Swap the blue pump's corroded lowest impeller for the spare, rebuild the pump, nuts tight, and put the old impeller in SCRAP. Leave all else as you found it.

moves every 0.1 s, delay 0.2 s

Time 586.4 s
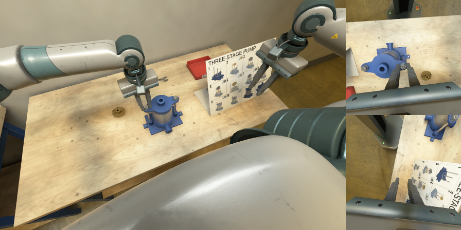C560 R579606345500600500455500589031e648559299 L467626339500600500406500465023e389550307 E472560

L499499499500575500500e501493501
L499499499500574500500
L500499499500557499500
L500499498
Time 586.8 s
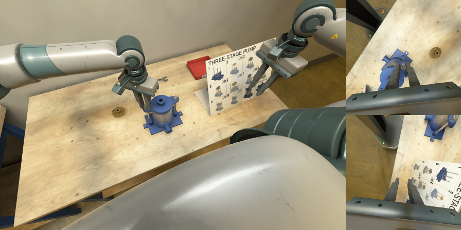C560 R579606345500600500455500589031e648559299 L467626339500600500411500545023e389549307 E472560

hold
L499499498500505500500
hold
hold
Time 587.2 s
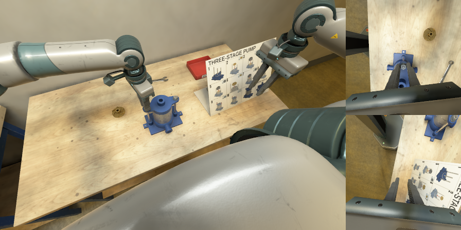C560 R579606345499600500455500589031e648559299 L467626339500600500443500582023e389548307 E472560

hold
L500499499500476500477
L500499499500453500500
L500499499500435500500
